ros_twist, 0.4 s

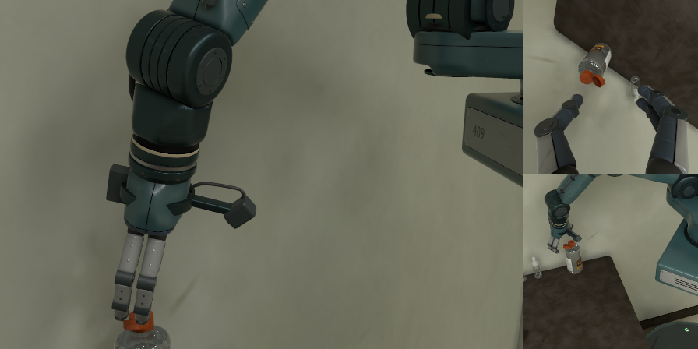R 545 104 224, 20 -20 -96, 14 98 -17, 70, tips 0 -43 122, 10 40 123, -10 41 123. Camera 477 673 484, -8 -96 -26, -100 8 0

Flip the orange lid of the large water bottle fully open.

twist: {linear: {x: -0.035, y: 0.012, z: 0.041}, angular: {x: 0.00, y: 0.00, z: 0.00}}
gripper: {position: 0.070}
thumb: {thumb_x: 0.000, thumb_y: 0.000, thumb_z: 0.000}
index: {index_x: 0.000, index_y: 0.000, index_z: 0.000}
middle: {middle_x: 0.000, middle_y: 0.000, middle_z: 0.000}
